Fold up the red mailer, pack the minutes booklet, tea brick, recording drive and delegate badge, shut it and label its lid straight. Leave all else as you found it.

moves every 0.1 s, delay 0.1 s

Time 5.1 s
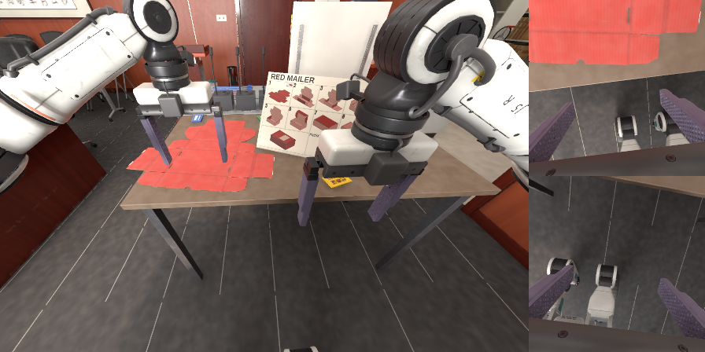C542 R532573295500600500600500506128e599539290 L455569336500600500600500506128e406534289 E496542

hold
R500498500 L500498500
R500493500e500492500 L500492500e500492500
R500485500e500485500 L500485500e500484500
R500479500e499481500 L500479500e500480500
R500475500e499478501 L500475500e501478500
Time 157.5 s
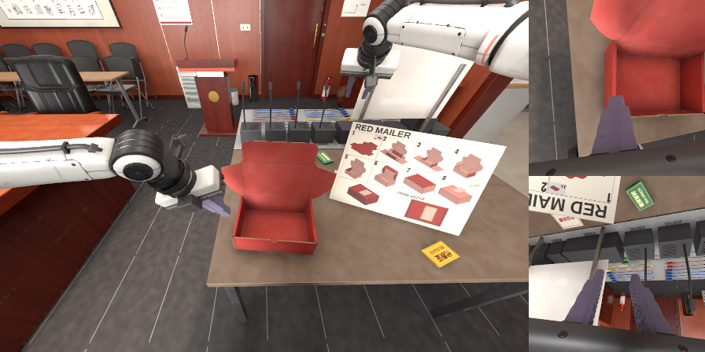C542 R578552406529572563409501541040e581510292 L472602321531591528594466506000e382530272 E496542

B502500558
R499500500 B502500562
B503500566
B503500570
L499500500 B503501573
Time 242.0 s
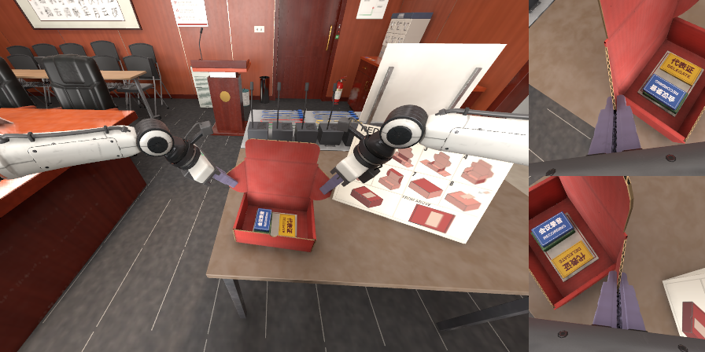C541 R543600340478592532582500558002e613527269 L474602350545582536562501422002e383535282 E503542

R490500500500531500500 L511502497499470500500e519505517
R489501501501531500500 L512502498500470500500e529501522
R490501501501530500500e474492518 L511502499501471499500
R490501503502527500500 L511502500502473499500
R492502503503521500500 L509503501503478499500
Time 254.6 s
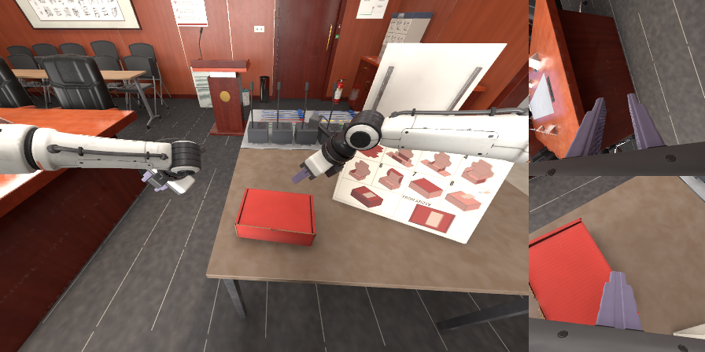C541 R522600352464585539574500567000e602526278 L407599349428561534558579481034e395529291 E503542

L495499501499499503500
L499500500
hold
hold
B500500496
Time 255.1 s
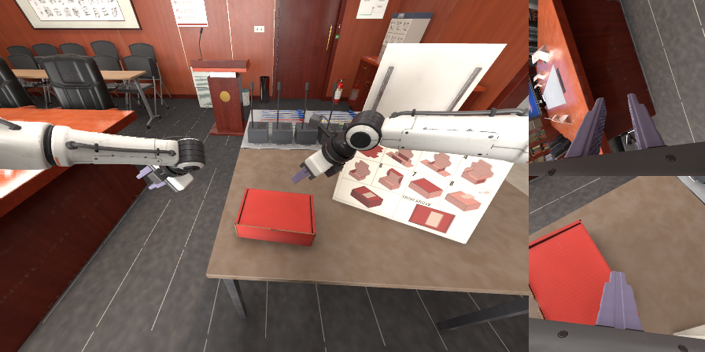C541 R522600352464585539574500567000e602526278 L404598350424557529553582479034e398530292 E503542

B500500490
B500500484
B500500478
R501500500 L501500501 B500500472
B500500465
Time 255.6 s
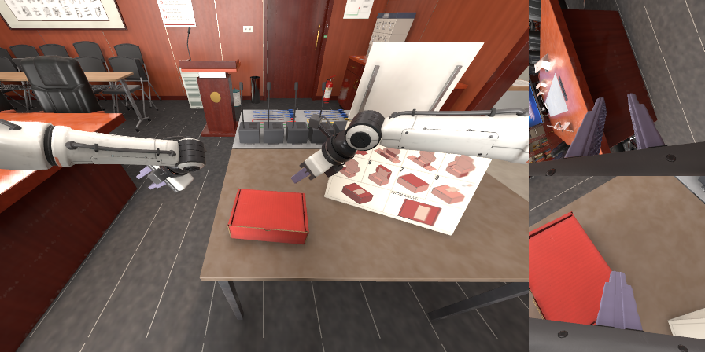C541 R523600352464585539574500567000e602526279 L404598350424557529553582479034e397530291 E503542

B500500459
L501500500 B500500454
B500500449
R501500500500501500500 B500500443
B500500439
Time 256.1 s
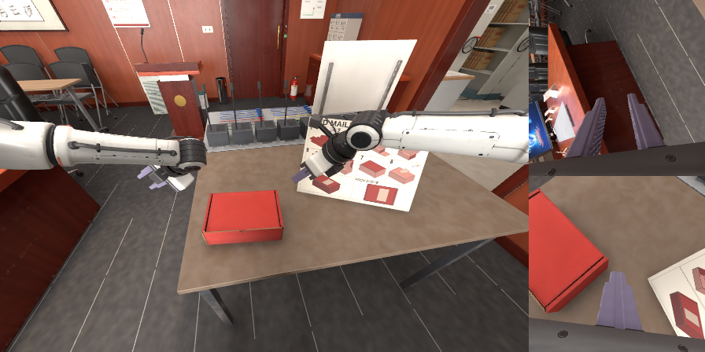C541 R523600352464585540574500567000e601526280 L404598350424557529553582479034e396530290 E503542

B500500435
B500500431
L501500500 B500500427
B500500424
R501500499 B500500422
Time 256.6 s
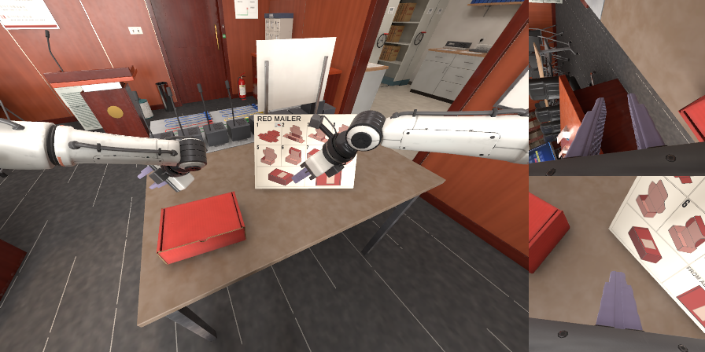C541 R523600352465585540575500566000e601526281 L405598350423557529553582479034e396530290 E503542

B500500421
B500500419
B500500418
B500500418
B500500418
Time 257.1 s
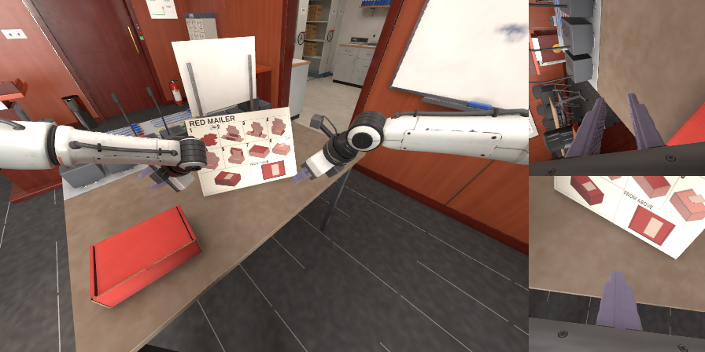C541 R523600352465585540575500566000e601526281 L405598350423557529553582479034e396530289 E503542

B500500419
B500500420
B500500421
B500500423
B500500427
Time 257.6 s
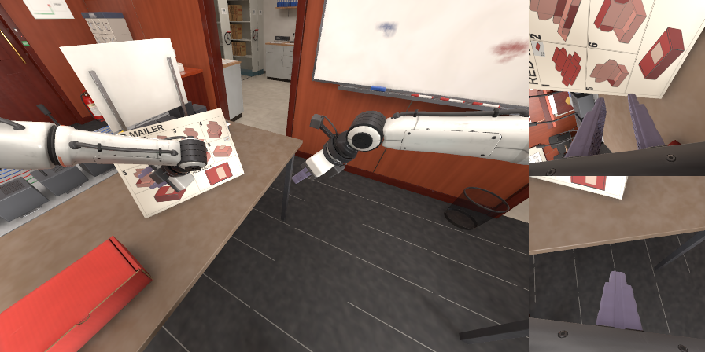C541 R523600352465585540575500566000e601526281 L405598350423557529553582479034e396530290 E503542

B500500430
R499500500 B500500433
B500500437
B500500442
L499500500 B500500447
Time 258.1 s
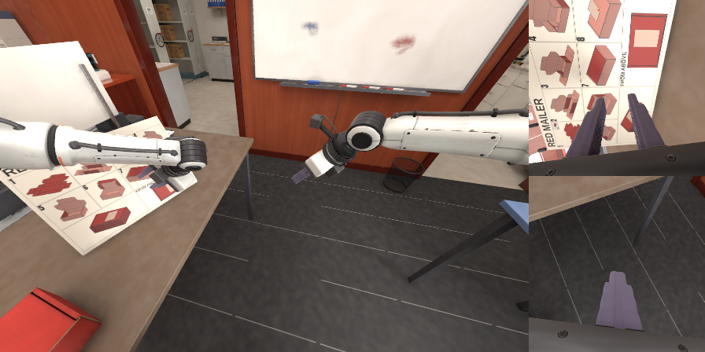C541 R523600352465585540575500566000e601526280 L405598350423557529553582479034e397530290 E503542

B500500452
B500500458
R499500500 B500500464
B500500469
L499500500 B500500475
